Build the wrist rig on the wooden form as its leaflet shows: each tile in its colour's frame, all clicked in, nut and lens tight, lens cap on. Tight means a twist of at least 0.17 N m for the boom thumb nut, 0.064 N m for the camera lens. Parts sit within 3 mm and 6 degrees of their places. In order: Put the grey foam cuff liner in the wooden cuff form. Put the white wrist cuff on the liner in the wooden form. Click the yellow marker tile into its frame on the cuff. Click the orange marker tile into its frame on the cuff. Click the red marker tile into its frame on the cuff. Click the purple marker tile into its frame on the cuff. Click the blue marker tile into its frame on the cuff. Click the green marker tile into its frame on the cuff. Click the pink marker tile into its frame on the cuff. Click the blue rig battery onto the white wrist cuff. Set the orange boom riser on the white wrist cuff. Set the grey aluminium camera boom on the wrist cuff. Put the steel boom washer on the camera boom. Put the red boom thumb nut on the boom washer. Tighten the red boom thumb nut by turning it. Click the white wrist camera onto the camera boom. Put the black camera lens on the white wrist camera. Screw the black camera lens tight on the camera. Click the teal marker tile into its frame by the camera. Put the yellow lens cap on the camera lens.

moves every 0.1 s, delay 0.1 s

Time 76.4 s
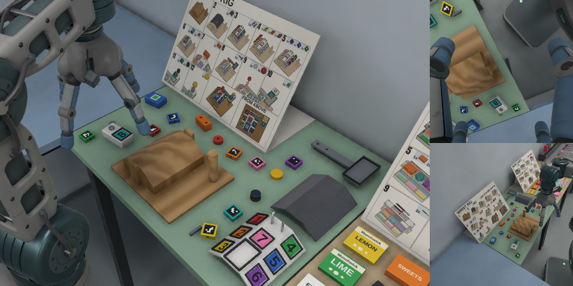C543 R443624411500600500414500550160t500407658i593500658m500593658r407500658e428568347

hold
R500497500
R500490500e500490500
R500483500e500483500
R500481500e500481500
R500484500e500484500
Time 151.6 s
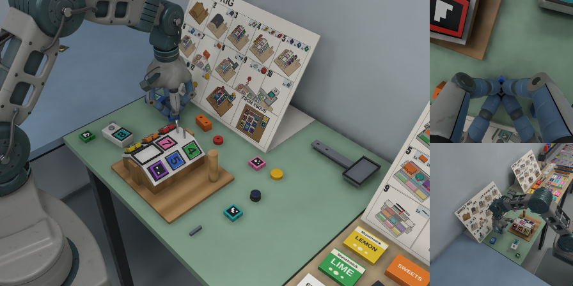C543 R467674478500600500470500595011t500485656i515500656m500515656r485500656e425579428

R503454489500494501500
R505454480501492501500
R507460471502491502500
R508471460503491503500
R511483452504492505500
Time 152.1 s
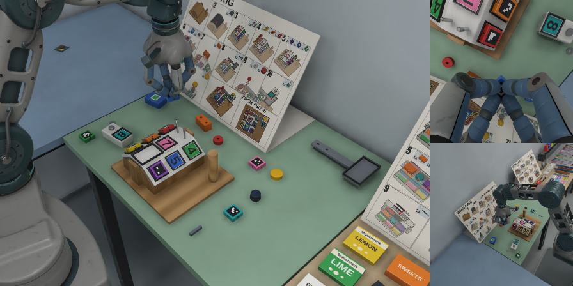C543 R469653470499600502459498591011t500485656i515500656m500515656r485500656e421570418

R512492448505492505500
R512498447505492505500
R511500447506492505500
R512502447507492506500e508499480
R512505447509492508500
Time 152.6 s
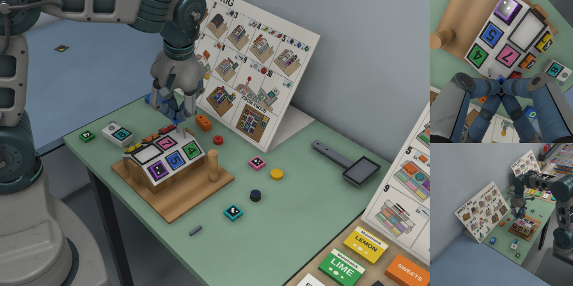C543 R475649440489599513445483582011t500485656i515500656m500515656r485500656e420564403

R511509449512492510500
R510518461517493513500
R507525476520495516500
R502526490517497514500
R497523499511499509500
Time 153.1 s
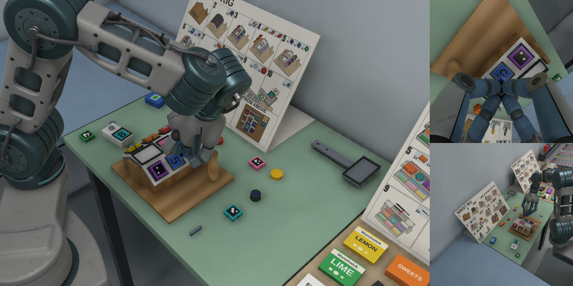C543 R478657420467587537443450565011t500485656i515500656m500515656r485500656e439567393

R496514502505500504500
hold
hold
R500500500500500500500
R499501501
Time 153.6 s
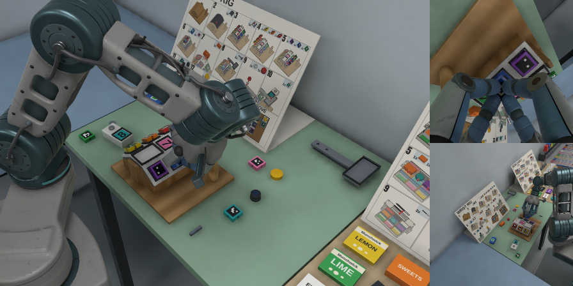C543 R477662421462582543446442561011t500485656i515500656m500515656r485500656e448571389

R497505502
R494508504
R494508505
R496507504
R497506503
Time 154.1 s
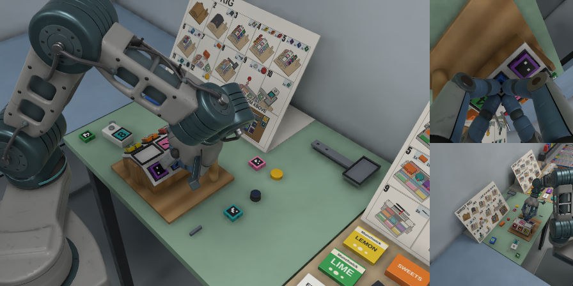C543 R475665423462582543446442561011t500485656i515500656m500515656r485500656e447571390

R498505502
R498504503
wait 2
R499502501t500504498i492500496m500492496r508500496
R500500500t500499499i499500498m500499498r501500498
Rt500492501i507500501m500507501r493500501
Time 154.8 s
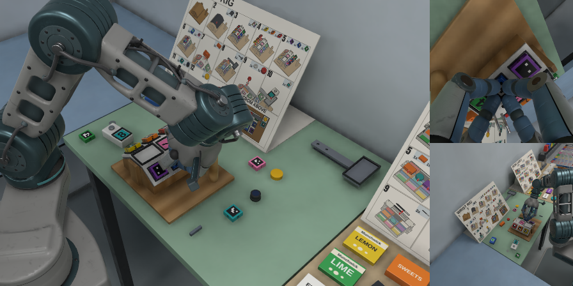C543 R475665423462582543445442561011t500485656i515500656m500515656r485500656e447572390

R500499500t500490501i510500501m500510501r490500501
R502495498t500491502i510500502m500511502r490500502
R504491496
R506490494i502500501m500502501
R505491494
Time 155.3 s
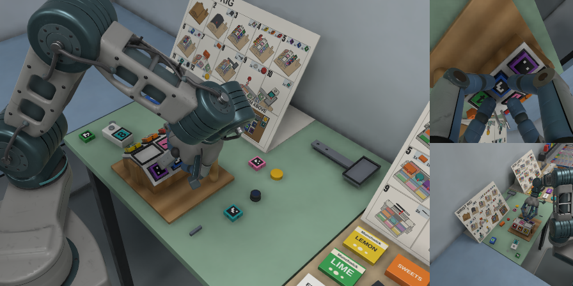C543 R476663422462582543445442561032t500475657i525500657m500526657r475500657e447571390

R503494497m500499500
hold
hold
hold
R495493504495499495500t500496500i504500500m500504500r496500500
R487487509490499490500
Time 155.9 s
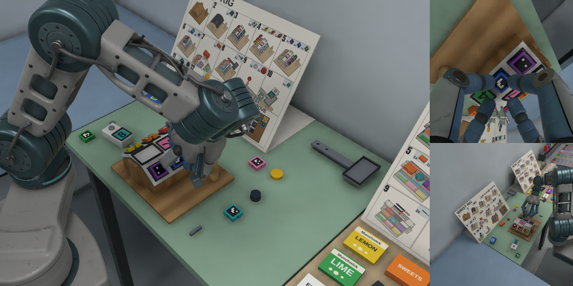C543 R477661420462582543445442561032t500474658i525500658m500525658r474500657e448570389

R472486517488498488500
R462490524488496488500
R457494528490496489500
R455497529493496491500
R456499528494496493500
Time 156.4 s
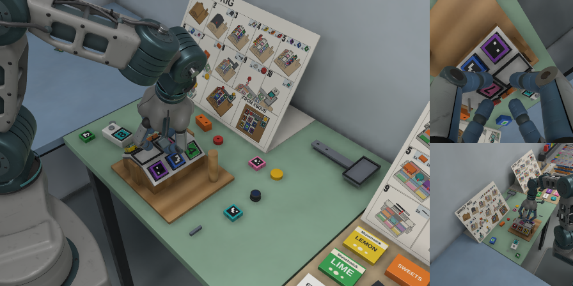C543 R462656430477594525433467567039t500471658i529500658m500529658r471500657e418563396

R457499527494496493500
R456499528494496493500
R455499528494496493500
R456499528494496494500
R456500528494496494500
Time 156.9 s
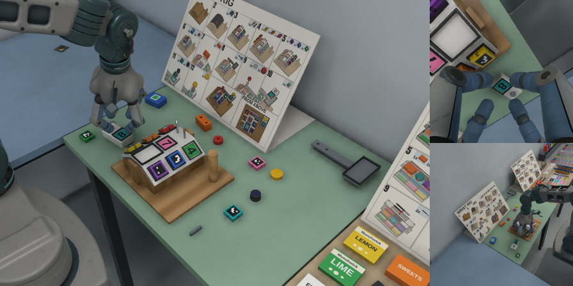C543 R439656445489599512425484565039t500471658i529500658m500529658r471500657e397561394

R456504528494496494500
R458509527494496494500e488506513
R466521521496496496500e492510518
R475532515498496498500e497509520
R487533508499497499500
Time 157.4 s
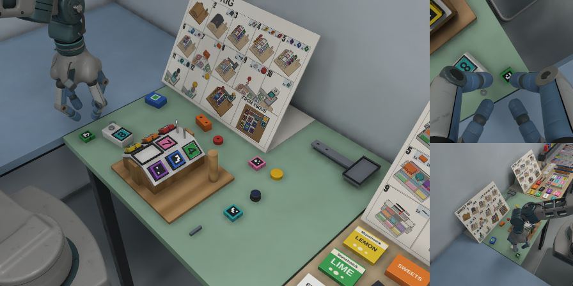C543 R417660459499600501420498560039t500471658i529500658m500529658r471500657e391564400

R495527503
R499514500
R501504500
hold
hold
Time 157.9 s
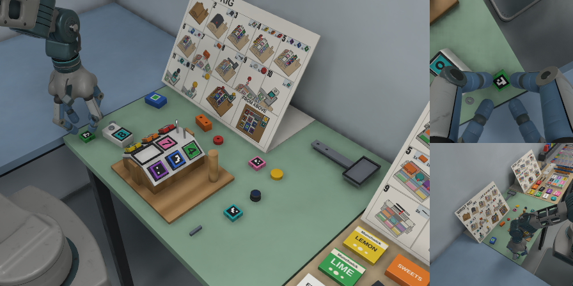C543 R413671461499600500418500558039t500471658i529500658m500529658r471500657e391566406

R500508499
R500516499501499499500
R500517500
R500514500
R501508500
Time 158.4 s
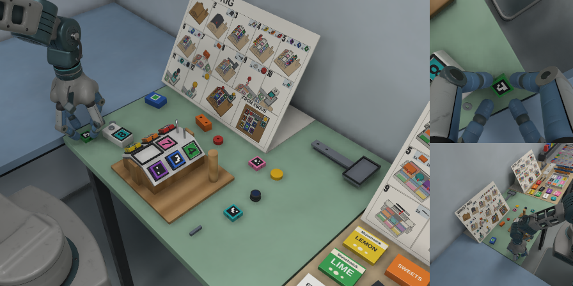C543 R413677461500600500418500557039t500471658i529500658m500529658r471500657e392567408

hold
hold
hold
Rt500512500i487500500m500487500r512500500
hold
Rt500513500i487500500m500487500r512500500
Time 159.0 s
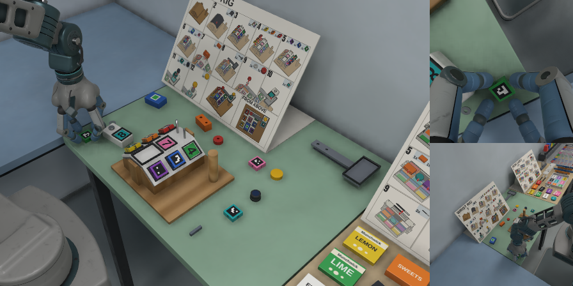C543 R414679461500600501418500557035t500473658i527500658m500527658r472500658e393568409

Rt500502499i496500498m500497498r503500499
Rt500503497i493500495m500492495r505500496
Rm500493495r505500496
Rt500506497i491500496m500491496r508500496
Rt500506498i492500497m500492497r508500497
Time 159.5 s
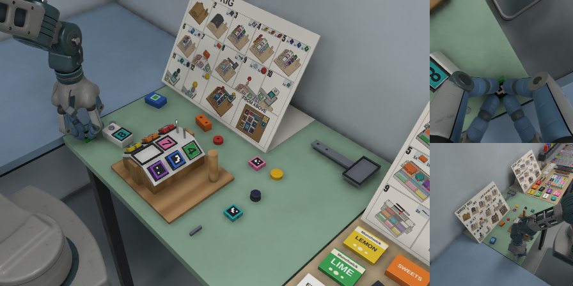C543 R414679461500600501418500557014t500483656i515500656m500516656r483500656e393568409

Rt500505499i493500498m500493498r507500498
Ri492500497m500492497r508500497
Rt500506498i491500496m500491496r509500496
Rt500507497i490500495m500490495r510500495
R500500500
R500499500
R500498500
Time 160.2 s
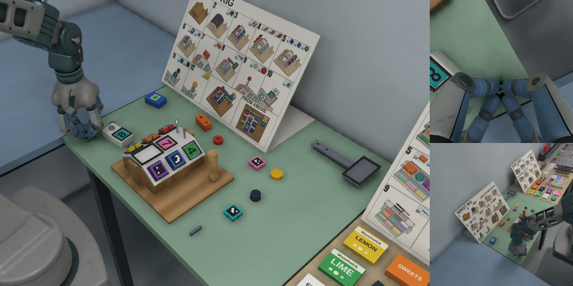C543 R414678461500600500418500557011t500485656i514500656m500514656r484500656e393568409

R500493500500499500500t500505497i492500496m500492496r508500496
R500484500500497500500t500504498i494500497m500494497r506500497
R500482501500489500500
R501488503500475500500
R501495505499466500500i493500497m500493497r507500497
